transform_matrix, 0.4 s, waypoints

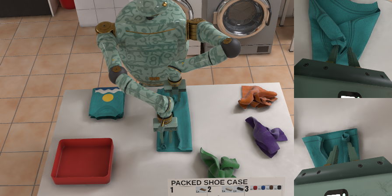R 634 68 28, 20 1 -98, 3 -100 -1, 28. L 366 116 34, -1 -1 -100, -3 100 -1, 28. Base. Camera 1772 121 1455, -70 -8 -71, -3 100 -8
right matrix: 0.980 0.028 0.199 0.634 0.026 -1.000 0.014 0.068 0.200 -0.009 -0.980 0.028; gripper: 0.028
left matrix: -1.000 -0.029 -0.008 0.366 -0.029 1.000 -0.005 0.116 0.009 -0.005 -1.000 0.034; gripper: 0.028
base: 0.000 0.000 0.000

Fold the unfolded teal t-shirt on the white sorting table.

right matrix: 0.980 -0.054 0.194 0.611 -0.058 -0.998 0.013 0.061 0.193 -0.024 -0.981 0.114; gripper: 0.036
left matrix: -0.991 0.130 -0.005 0.357 0.130 0.992 -0.001 0.155 0.005 -0.002 -1.000 0.105; gripper: 0.036
